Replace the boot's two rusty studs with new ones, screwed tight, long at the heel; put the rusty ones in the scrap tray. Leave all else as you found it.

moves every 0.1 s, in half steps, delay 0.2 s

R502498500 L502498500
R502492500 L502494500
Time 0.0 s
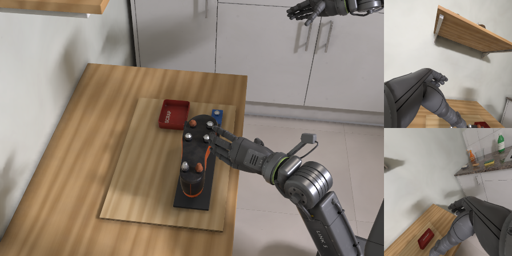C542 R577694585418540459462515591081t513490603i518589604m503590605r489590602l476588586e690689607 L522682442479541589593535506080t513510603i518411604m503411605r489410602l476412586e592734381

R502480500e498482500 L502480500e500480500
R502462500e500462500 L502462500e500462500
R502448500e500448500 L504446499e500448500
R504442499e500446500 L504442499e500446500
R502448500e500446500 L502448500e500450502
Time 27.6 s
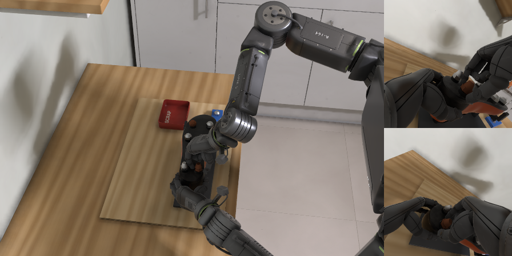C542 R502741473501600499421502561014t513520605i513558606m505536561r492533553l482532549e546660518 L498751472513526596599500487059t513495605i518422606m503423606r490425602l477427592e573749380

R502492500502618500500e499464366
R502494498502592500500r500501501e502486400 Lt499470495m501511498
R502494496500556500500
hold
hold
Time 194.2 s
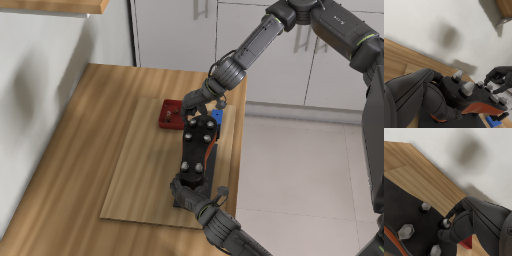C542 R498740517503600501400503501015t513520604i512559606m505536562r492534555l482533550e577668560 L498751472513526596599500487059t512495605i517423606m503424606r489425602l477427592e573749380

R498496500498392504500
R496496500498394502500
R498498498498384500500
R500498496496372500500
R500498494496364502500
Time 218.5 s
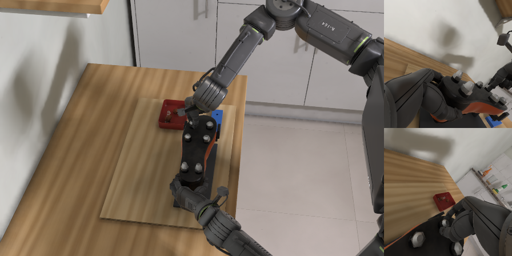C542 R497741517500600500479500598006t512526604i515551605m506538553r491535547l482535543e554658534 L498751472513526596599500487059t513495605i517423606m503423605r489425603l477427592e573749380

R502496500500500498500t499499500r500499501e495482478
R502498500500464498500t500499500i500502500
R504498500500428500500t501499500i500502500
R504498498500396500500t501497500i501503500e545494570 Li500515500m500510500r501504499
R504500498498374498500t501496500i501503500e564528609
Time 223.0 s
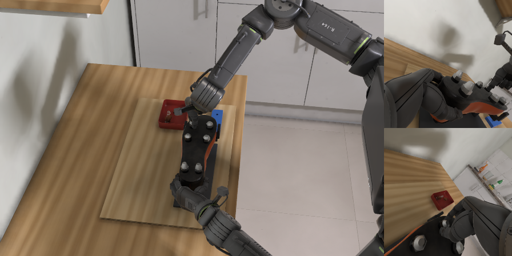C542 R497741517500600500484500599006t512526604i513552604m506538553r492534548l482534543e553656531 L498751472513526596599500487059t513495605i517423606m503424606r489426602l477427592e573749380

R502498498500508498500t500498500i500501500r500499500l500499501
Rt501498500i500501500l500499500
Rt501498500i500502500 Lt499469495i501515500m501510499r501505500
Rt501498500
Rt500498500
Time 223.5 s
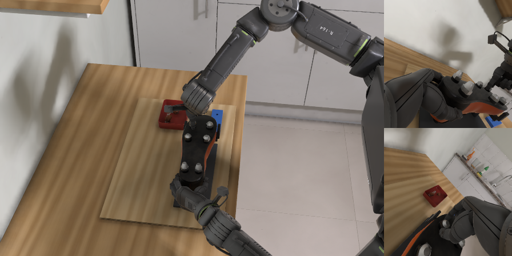C542 R497740517500600500496500600010t512523604i513555605m506538553r492534548l482534544e552655528 L498751472513526596599500487059t513495605i517423606m503424606r489425602l477427592e573749379

Rt500498500i500501500m500499503r500500503l500500501
Ri500502500m500500505l501499503
Rt501498501m499500505r500500506
Ri500502501m499500505r500501504l501499504
Rm500499504l500500503
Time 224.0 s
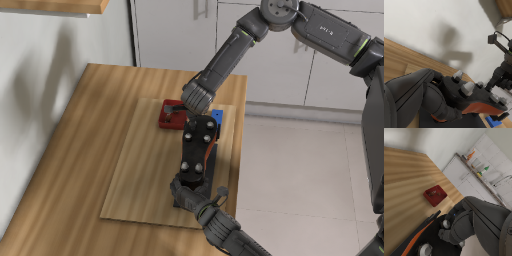C542 R497740517501600500496500600014t512521604i513557605m506538557r492533551l482533546e552655528 L498751472513526596599500487059t512495605i518423606m503423606r489425602l477427592e573749379

Rm500499503r500500502
R502498500500494500500m500500503l500500501
R502498500500474502500l500500501e508488506
R502498500500446502500m500500501l500500501
R504498500498410500500e536486553
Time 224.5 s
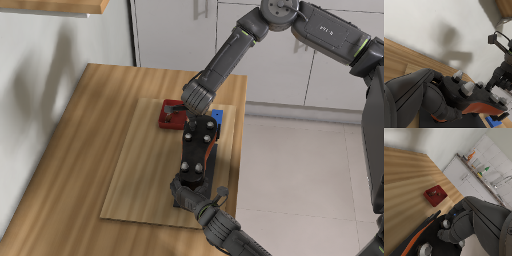C542 R497740517500600500491500600016t513520605i513559606m505537562r492534555l482533549e552655528 L498751472513526596599500487059t512495605i518423606m504423606r489425602l477427592e573749380

R506500500498384500500e558518600
R504498498498368500500e577552629
R504498500498362502500e593582638 Lt501470495i499515500
R502496502500362502500e597594622
R502496504500364504500e594576596
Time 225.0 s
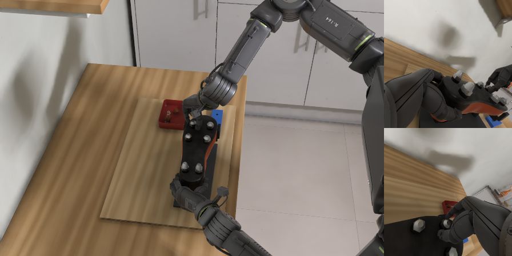C542 R497741516502600499421502561015t513520605i513559606m505537562r492534555l482533550e564659548 L498751472513526596599500487059t512495605i518423606m503423606r489425602l477427592e573749379

R504498504500370504500e574554563
R502498502498376502500
R502498502498384502500
R498496502498392502500
R498496502498394502500
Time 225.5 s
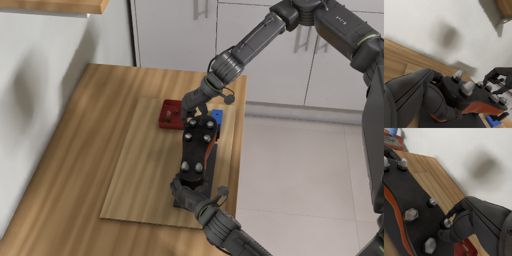C542 R498741517502600501408502462015t513520605i513559606m505537562r492534555l482533550e579670561 L498751472513526596599500487059t513495605i517423606m503423606r489425602l477427592e573749379

R498496500496386502500
R500496498496372502500e453554474
R502496496496362502500
R502496494496362502500t500501500i500498500
R502496494496382500500t500507499i500493499e421526431
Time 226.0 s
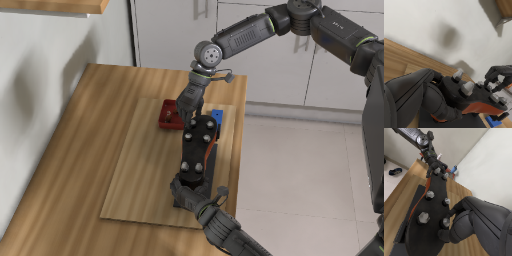C542 R498741518501600502463502407015t513520605i513559606m505537562r492534555l482533550e573679558 L498751472513526596599500487059t513495605i517423606m503423606r489425602l477427592e573749379

R502498494498408500500t500503500i500496500e429498433
R502496496500444500500t500505500i500495500e450482452
R502496498502478500500t500501500i500498500
R502498500502520500500t501510498i501490497m500500499r499500499l500500499
R502498500502554500500t501517495i502483494m500500497r499500497l500500498
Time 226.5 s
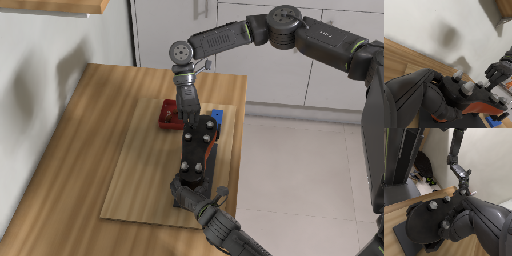C542 R498740517500600500524500403008t513524605i513553606m505537562r492534555l482533550e560680547 L498751472513526596599500487059t513495605i517423606m503424606r489425602l477427592e573749380

R504498500502592500500t502520493i503481492l501500498e562480557
R504498500500618500500i503481492m500500497l501501498
R502498500500634500500i503481493m500500497r500500498l501501498e576454555
R502498500500636502500t503517494r500500498
R502498498498620502500i503482493m500500497r500500498l500500498e532418509
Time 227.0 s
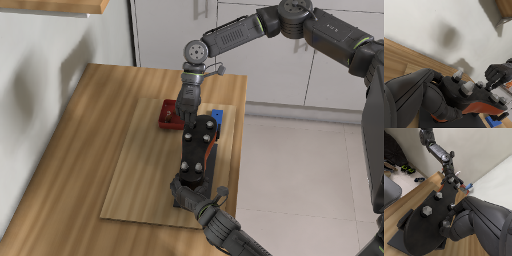C542 R498741517501600501460502408005t512527604i513552605m505537558r491534552l482534547e572675558 L498751472513526596599500487059t513495605i517423606m503424606r489425602l477427592e573749379

R502498498498600504500t502514496i503483494r500500498l500500498
R504498498498584502500t501511496i503485495m500500498r500500498e489412470
R506498498500580500500t501509497i502488496m500500498r500501498l500500498e491448478
R506498498500584500500t501508498i502490497m500500498l500501498e500502500
R502498500500592502500t501509498i501489497m500501498r500501499
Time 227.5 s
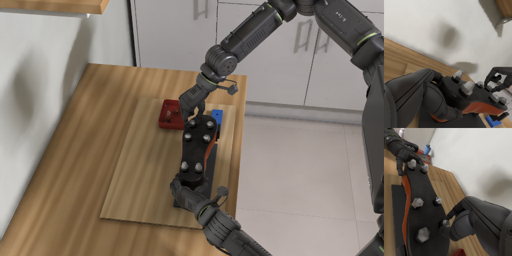C542 R498741517502600500408501461006t512526604i513552606m506537555r492534549l482534544e575658556 L498751472513526596599500487059t513495605i517423606m503424606r489425602l477427592e573749379

R500498502500604504500t503513496i502484494r500501499
R500498502500620504500
R500498500502632502500t502511496i502486495r500501499
R500498500502640502500t502511497i502487496r500501499e421506433
R502498498502640500500t502515495i503485495e414488410
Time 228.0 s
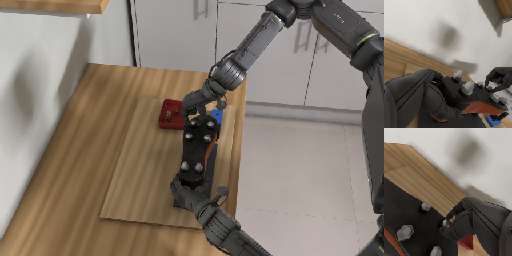C542 R498741517501600499408501539006t513526604i513552605m506538553r492535547l482535543e570662554 L498751472513526596599500487059t513495605i517423606m503424606r489425602l477427592e573749379

R504498498502640500500t502519493i503482493e412466386
R504498496502628498500i503483493e423458379
R502498498502612500500t504517494i502484494e439460383
R502498498502580500500t503509498i501492498e460474412
R502496498500544500500t502499500i499500500
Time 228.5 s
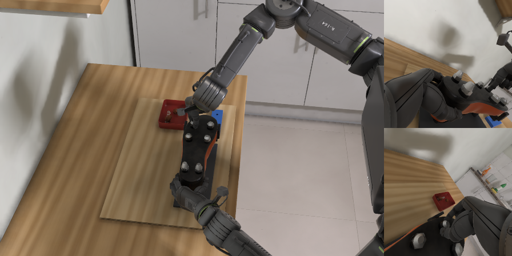C542 R498741517500600500488500599006t509526604i514551605m506538553r492536547l482535543e554656533 L498751472513526596599500487059t513495605i517423606m503424606r489425602l477427592e573749379

R504496498500518500500t503499500i500501500
Rt504498500i500501499
R504498500t503498500i500501499
Rt502498500i500502499
Rt501496500i499505500m500499503r500500502l500500502
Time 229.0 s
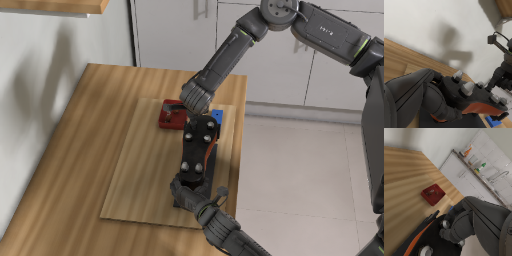C542 R498740517500600500502500600011t511523604i514554605m506538553r492536547l482535543e551655527 L498751472513526596599500487059t513495605i517423606m503423606r489425602l477427592e573749379

Ri499505500m500500505r500499503l500499503
Rt501498500m500500505r500498506l500498505
Ri500501500m500500505
Rm500500504r500500503l500500503
Ri500499500m500499504r500500502l501500501
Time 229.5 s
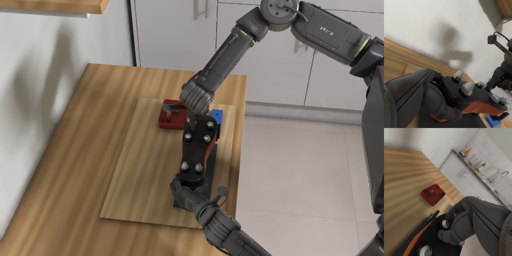C542 R498740517500600500501500600016t512519604i513559605m506537558r492534552l482533547e551655527 L498751472513526596599500487059t513495605i517423606m503424606r489425602l477427592e573749379

Rr500500502l501500501
Rl501500501
Rl500500501
Rr500500501l500500501
R502498500500488500500
R502500500500466500500
R502500500500436500500e521480525
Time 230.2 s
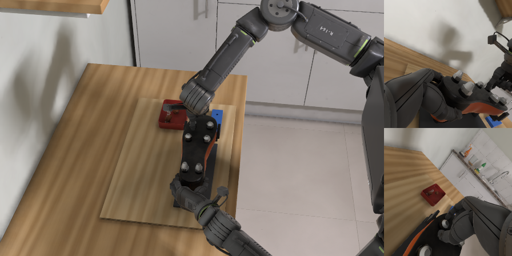C542 R498740517500600500500500600016t513519604i513559605m506536562r492534555l482533550e551655527 L498751472513526596599500487059t513495605i517423606m503424606r489425602l477427592e573749379

R502500500500404500500e538488558
R504498498500382500500e556516596
R504498498498372500500e575554629
R502498498498368502500e589582636
R500498502498368502500e595590622
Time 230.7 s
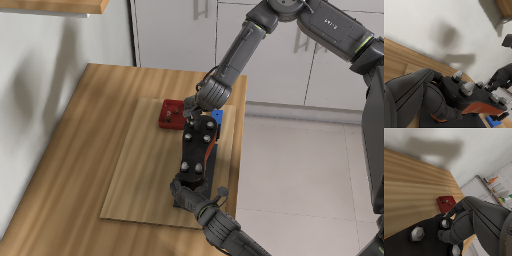C542 R498741517501600500436501577016t513519604i513559605m506536562r492534555l482533550e560655541 L498751472513526596599500487059t513495605i517423606m503423606r489425602l477427592e573749379

R500496502500380504500e584580591
R502496504500402504500e566558561
R502496502500432504500
hold
R500498500498486502500
